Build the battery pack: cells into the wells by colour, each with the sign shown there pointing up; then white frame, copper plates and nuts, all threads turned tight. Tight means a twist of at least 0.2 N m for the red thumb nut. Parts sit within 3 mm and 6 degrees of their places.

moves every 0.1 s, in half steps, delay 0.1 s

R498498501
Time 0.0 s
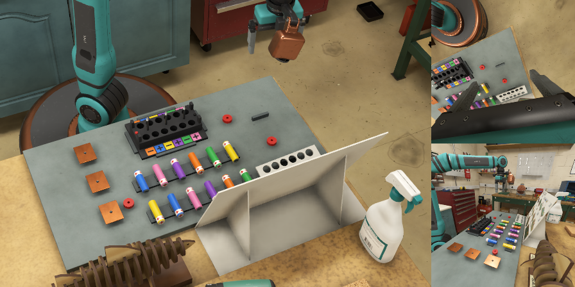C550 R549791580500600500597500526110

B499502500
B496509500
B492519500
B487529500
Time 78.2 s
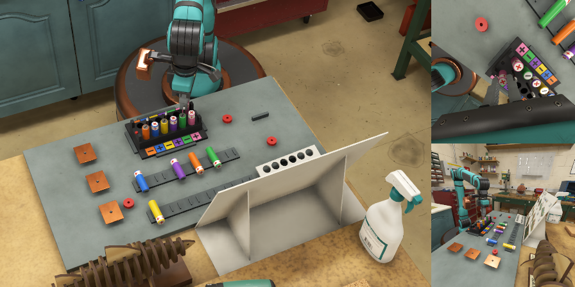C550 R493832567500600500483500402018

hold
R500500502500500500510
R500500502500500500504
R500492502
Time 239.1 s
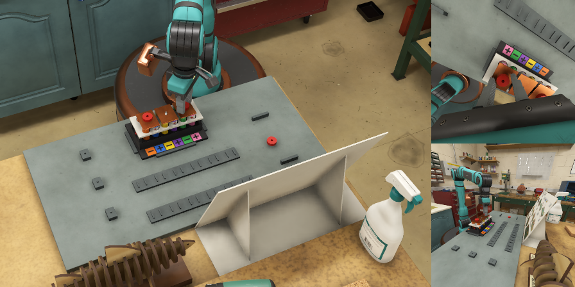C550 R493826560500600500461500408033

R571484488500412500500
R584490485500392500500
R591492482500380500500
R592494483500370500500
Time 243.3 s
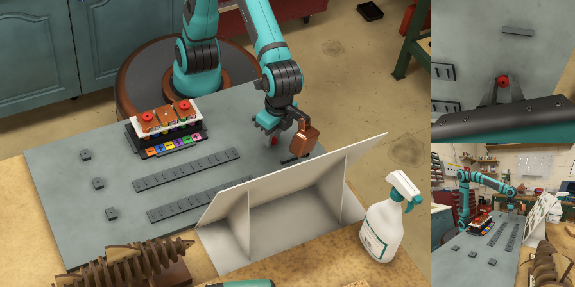C550 R552846548499600500571500570025

R413424510500446500500
R388426512500414500500
R380426513500394500500
R380432513500382500500
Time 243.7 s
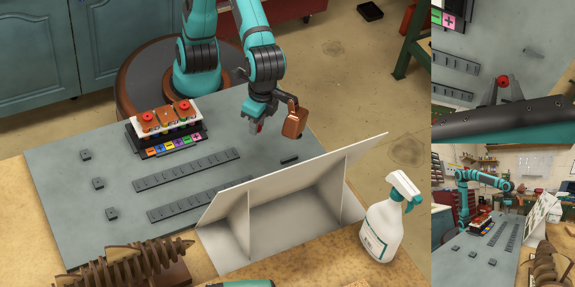C550 R540835549500600500554500584025

R382442513500378500500
R382454513500376502500
R379468514500376502500
R377480514501378502500
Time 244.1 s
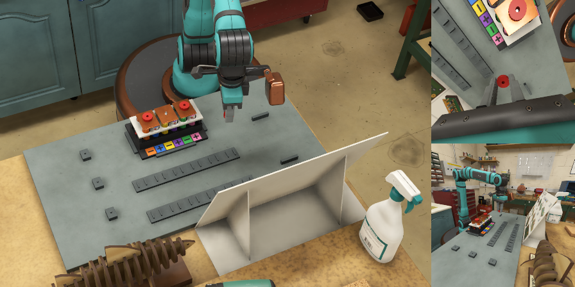C550 R519825551501600499482501598025

R371490515501378502500
R367496514501382502500
R363498515500390502500
R371502515500406502500
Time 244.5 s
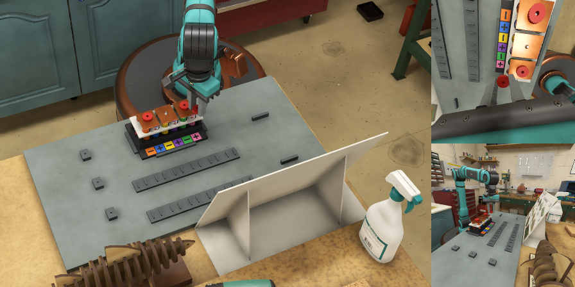C550 R498823553501600500424501565025

R394508512500434502500
R426512509501462502500
R460510505501482502500
hold
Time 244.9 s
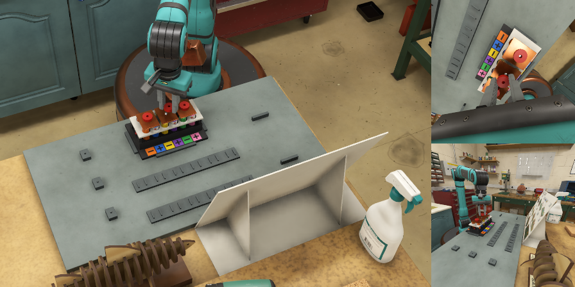C550 R482824555501600500406501533025

hold
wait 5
R503498503
hold
hold
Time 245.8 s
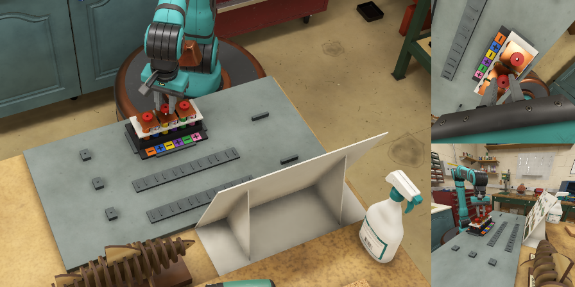C550 R480825555500600500405500532025

hold
R500498500
R500500500
R500504500
R500506502
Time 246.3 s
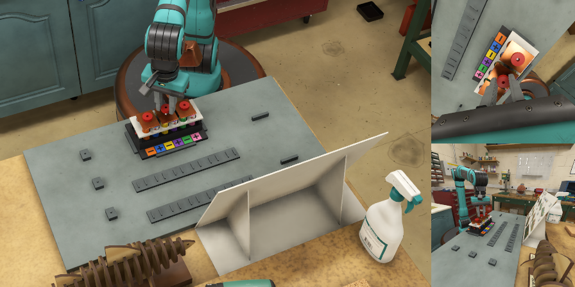C550 R481825555500600500405500532025

R500506502
R501506502498508500500
R501504502500546500500
R501502502498588500500
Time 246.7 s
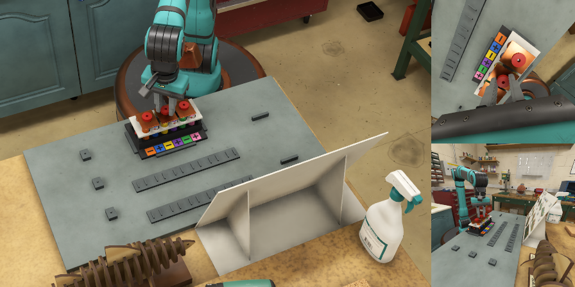C550 R481826555500600500405500532025

R500498502500624500500
R501498502500638500500
R501498502500644500500
R501498502500644500500
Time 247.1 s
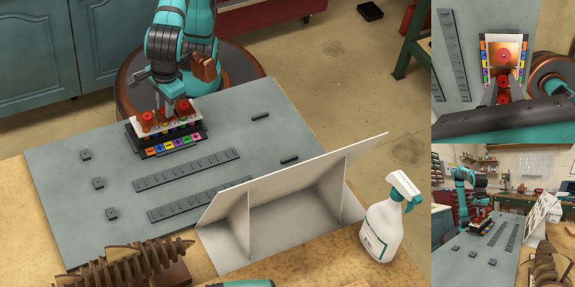C550 R480827555500600500437500578025

R501498502500644500500
R501498502500644500500
R501500502500644500500
R501500502500644500500
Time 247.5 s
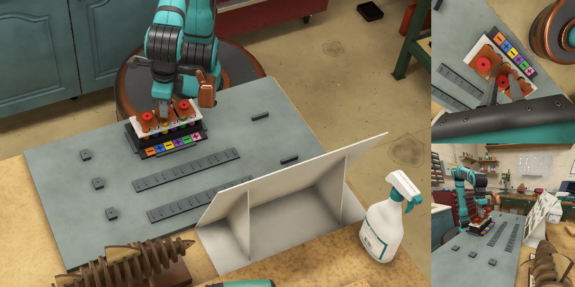C550 R480827555500600500523500597025

R501500502500644500500
R503500503500644500500
R503500503500644500500
R504500501500644500500
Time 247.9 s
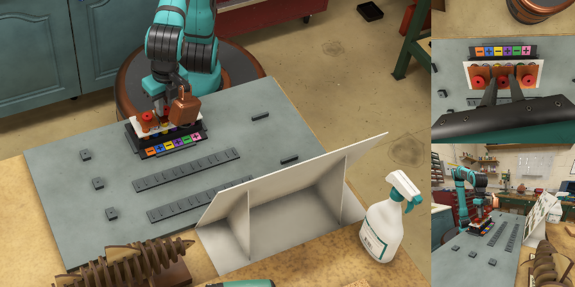C550 R480827555500600500586500551025

R504500501500644500500
R504500501500644500500
R502500500498644500500
R502500500498644500500
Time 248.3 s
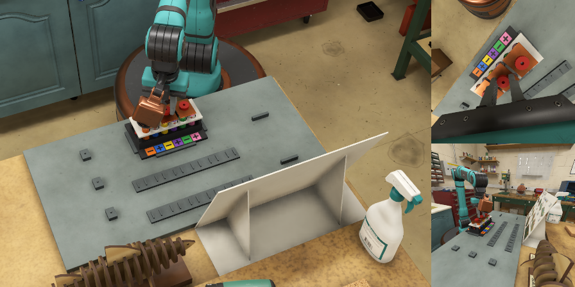C550 R481827555500600500596500473025

R502500500498644500500
R502500500498644500500
R502500500498644500500
R502500500498644500500
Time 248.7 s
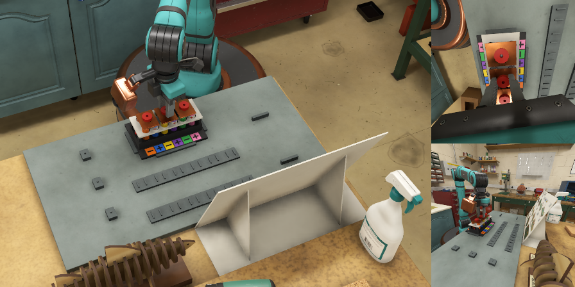C550 R481827555500600500548500412025

R502500500498644500500
R500500500500644500500
R500500500500644500500
R500500500500644500500
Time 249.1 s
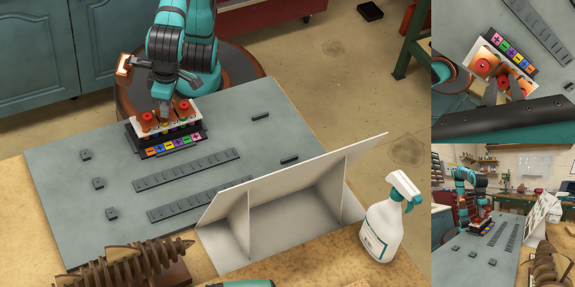C550 R481827555500600500479500402025

R500500500500644500500
R500500500500644500500
R500500502500644500500
R500500502500616500500
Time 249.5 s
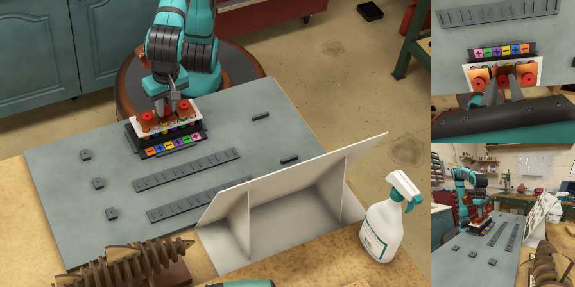C550 R481827555500600500410500456025

R500500502500574500500
hold
hold
hold
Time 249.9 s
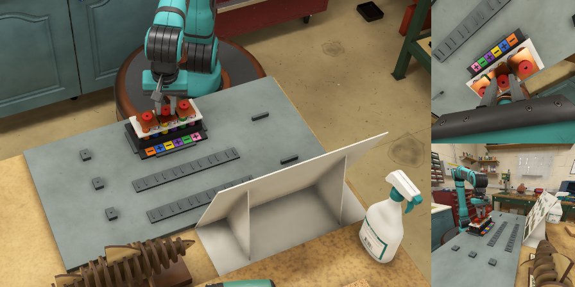C550 R481827555500600500400500496025

hold
R501500502500454500510
R501500504500408500508
R501500504500370500500
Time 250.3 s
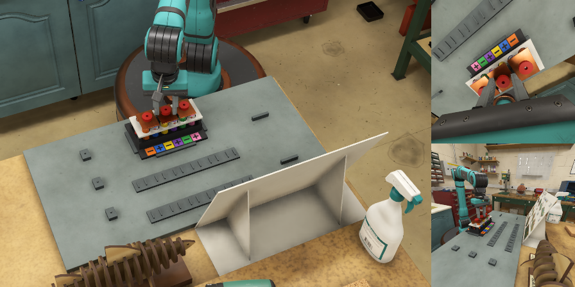C550 R481827554500600500401500487035

R501496504498356501500
R501496504498354501500
R501496502498354501500
R501498502500354500500
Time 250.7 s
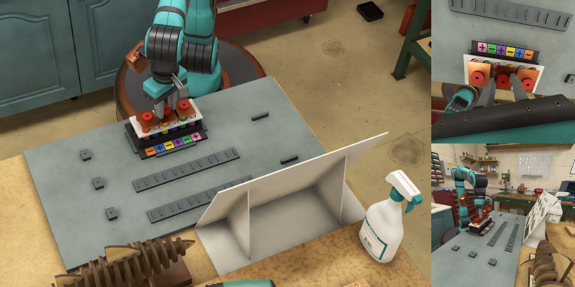C550 R481827555500600500439500421033

R501498502500354500500
R501498502500354500500
R501498502500354502500
R501498502500354502500
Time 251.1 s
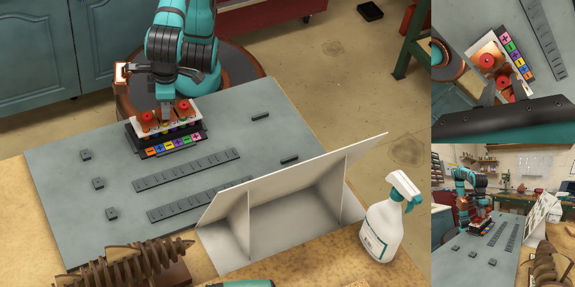C550 R481827555501600500516500401033

R501498502498354501500
R500498502498354500500
R500496502498354500500
R500496502500354500500
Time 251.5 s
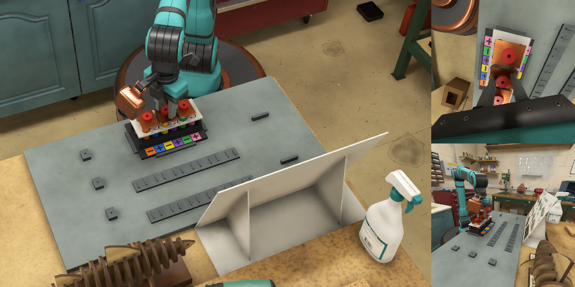C550 R481827555500600500583500444033

R501498502500354500500
R501498502500354500500
R501498502500354500500
R501496502500354500500
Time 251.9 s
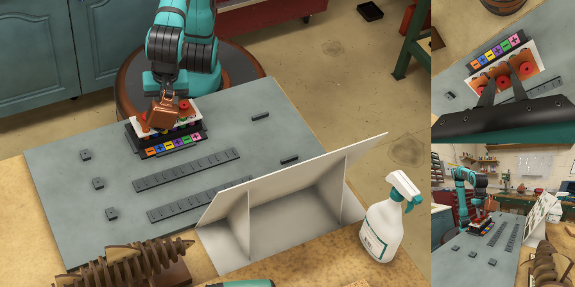C550 R481827555500600500597500522033

R501496502500354500500
R501498502500354500500
R500498502500354500500
R500498502500354500500
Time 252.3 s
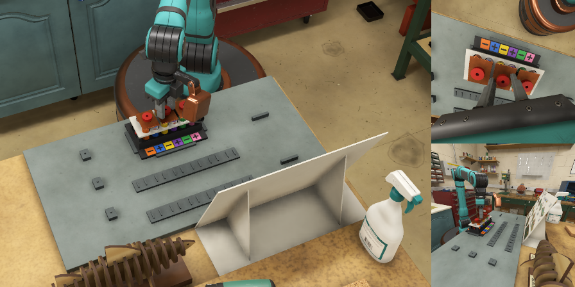C550 R481827555500600500559500581033

R500498502500354500500
R501498502500354500500
R501498502500354500467
R501498502502410500500
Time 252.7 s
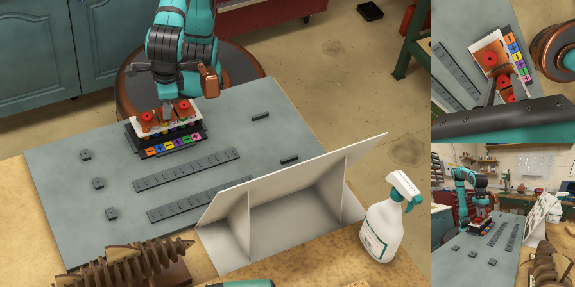C550 R481827555500600499471501596033

R501496502502498500500
R501498502502582500500
R501498502500628500500
R501498502500644500500
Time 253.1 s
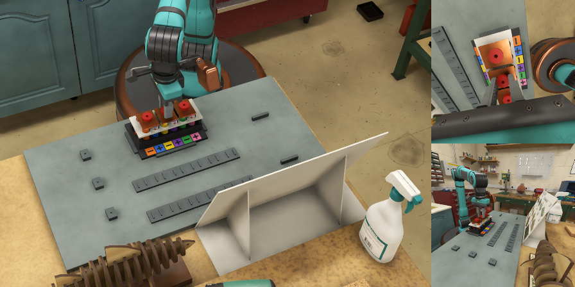C550 R481827555500600500468500595023

R501498502500646500500
R501498502500646500500
R501498502500646500500
R501498502500646500500
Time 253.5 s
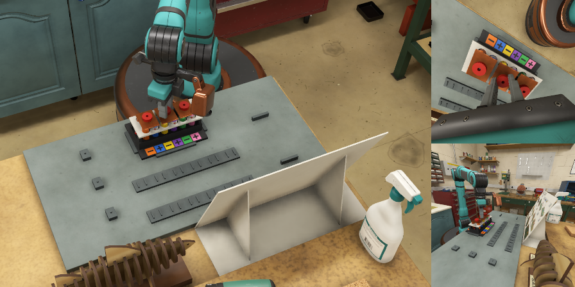C550 R481827555500600500547500588023

R501498502500646500500
R501498502500646500500
R501498502500646500500
R501498502500646500500
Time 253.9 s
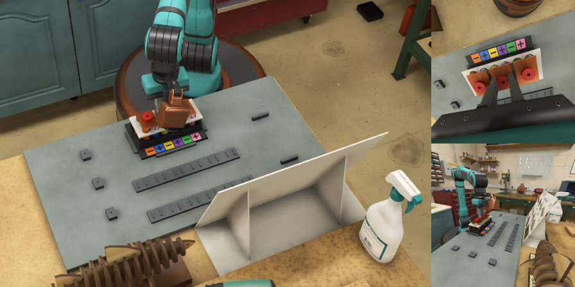C550 R481827555500600500597500526023

R501498502500646500500
R501498502500646500500
R501498502500646500500
R501498502500646500500
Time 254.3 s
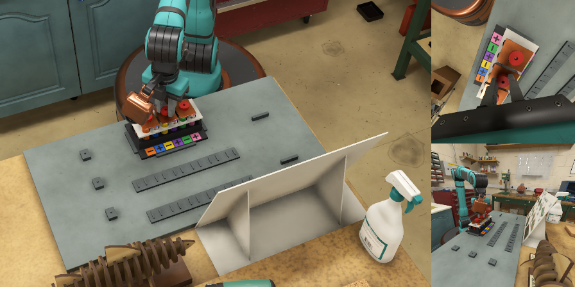C550 R481827555500600500585500447023

R501498502500646500500
R501498502500646500500
R501498502500646500500
R501498502500646498500
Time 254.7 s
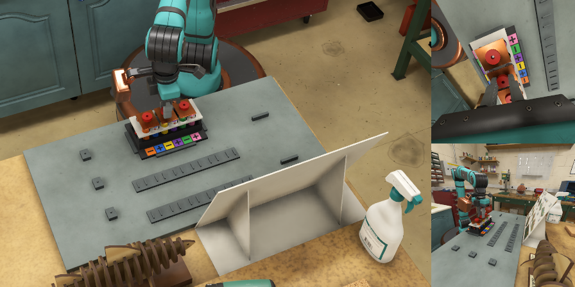C550 R481827555500600500520500402023

R501498502500646498500
R501498502500646498500
R501498502500646500500
R501498502500648500500
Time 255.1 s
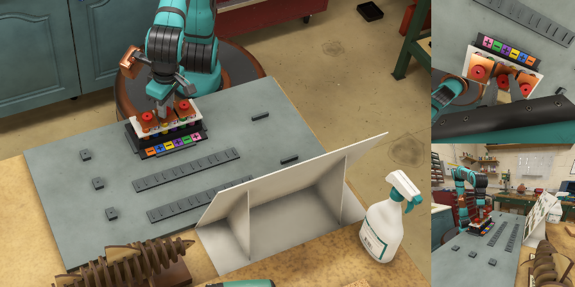C550 R481827555500600500442500418023

R501498502500648500500
R501498502500634500500
R501498502500592500500
hold
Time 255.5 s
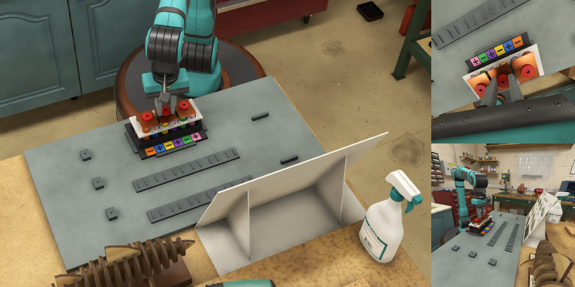C550 R481827555500600500401500484023

hold
hold
hold
R501498502500456500510
R501498502500410500500
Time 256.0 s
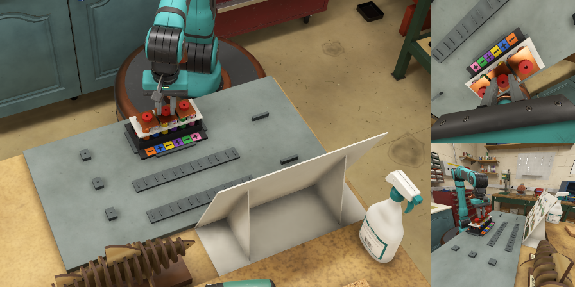C550 R481827555500600500400500496023

R501498502500370500500
R500496502500358500500
R500496502500354500500
R501496502500354500500
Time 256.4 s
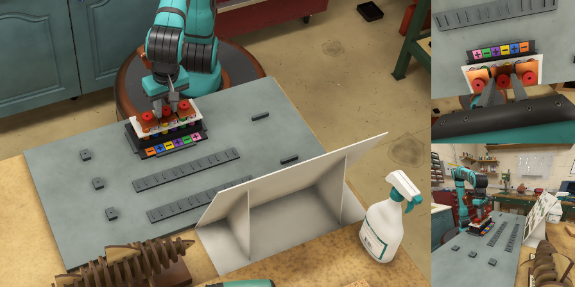C550 R481828555500600500418500443033

R501498502500354500500
R501498502498354500500
R501498502498354500500
R501498502498354500500
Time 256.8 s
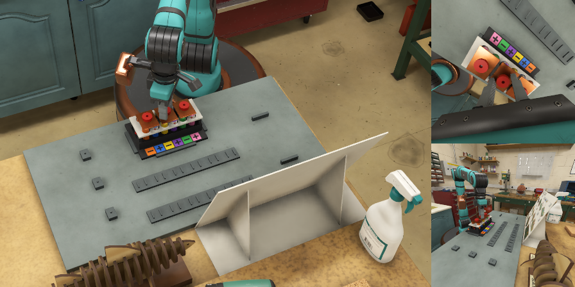C550 R481827555500600500485500401033

R501498502500354500500
R501498502500354502500
R501498502500354502500
R501496502498354500500
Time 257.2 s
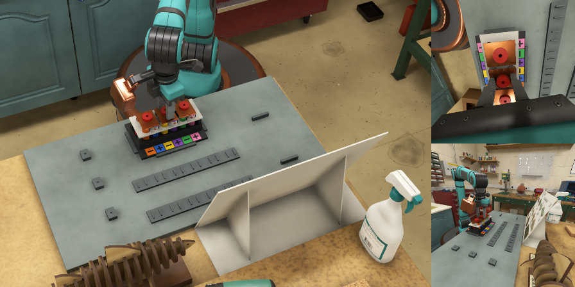C550 R481828555500600500562500422033

R500496502498354500500
R500496502500354500500
R500498502500354500500
R501498502500354500500
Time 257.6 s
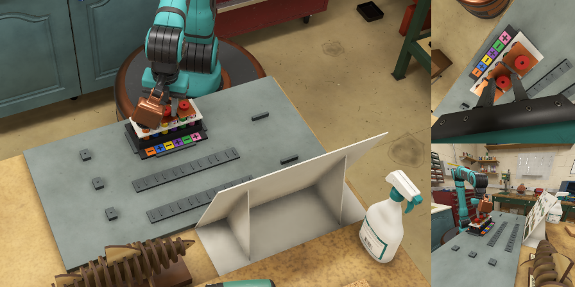C550 R481827555500600500600500492033

R501498502500354500500
R501498502500354500500
R501498502500354500500
R500498502500354500500
